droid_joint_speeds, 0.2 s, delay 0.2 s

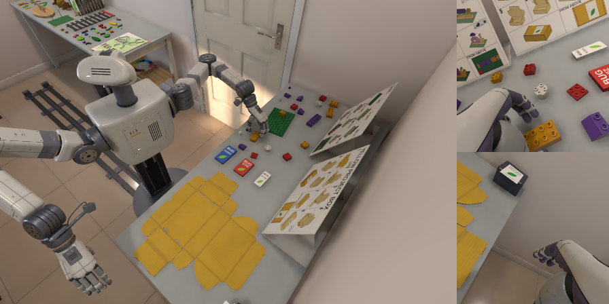R joints 0 136 -12 124 102 -25 38, 463 -377 131, 0 0 -100, 100 0 0, 96, tips 15 -12 123, 21 106 124, 4 106 125, -13 107 122, -28 104 102. L joints 101 126 -98 134 81 -56 31, 328 458 42, 7 -23 -97, -96 -29 0, 47, tips 15 -16 124, 24 -78 125, 6 -78 125, -10 -41 66, -22 -39 59. Torso joints 499. Base. Camera 882 -186 930, -48 40 -78, 66 75 -2

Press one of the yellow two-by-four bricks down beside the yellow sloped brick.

[0.01, 0.00, -0.01, 0.00, 0.00, 0.00, 0.00, 0.00, 0.000, 0.000, 0.000, 0.000, 0.000, 0.000, 0.000, 0.000, 0.000, 0.000, 0.000, 0.000, 0.000, 0.000, 0.000, -0.04, 0.00, -0.13, -0.01, -0.10, 0.13, 0.02, 0.64, 0.000, -0.006, 0.000, 0.000, 0.012, 0.000, 0.000, 0.012, 0.000, 0.000, 0.000, 0.000, 0.000, 0.000, 0.000, 0.000, 0.000, 0.000, 0.00]
